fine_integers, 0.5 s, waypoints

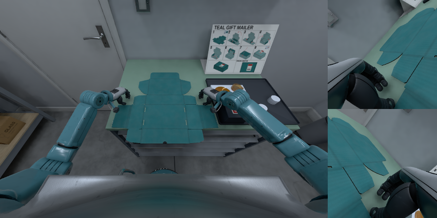R 541 -236 20, 20 7 -98, 92 33 21, 28, tips 15 26 124, 21 69 126, 4 69 125. L 542 230 20, 20 -7 -98, -92 33 -21, 28, tips 15 -26 125, 21 -69 126, 4 -69 126. Base. Head 0 56. Camera 128 0 541, 56 0 -83, 0 -100 0
54139,-23582,1952,17249,24591,2649,2841,1538,2588,12426,2122,6929,12566,430,6928,12542,54213,22951,1975,-17304,24582,-2661,2846,1513,-2589,12453,2089,-6942,12570,436,-6927,12573,0,0,0,11,9805

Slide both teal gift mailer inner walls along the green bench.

50411,-23665,4325,17282,24631,2575,3495,1538,1888,12526,2118,6872,12563,432,6911,12539,50423,22981,4228,-17338,24648,-2585,3670,1602,-1760,12557,2087,-6938,12572,437,-6923,12576,-1,-6,0,35,9780
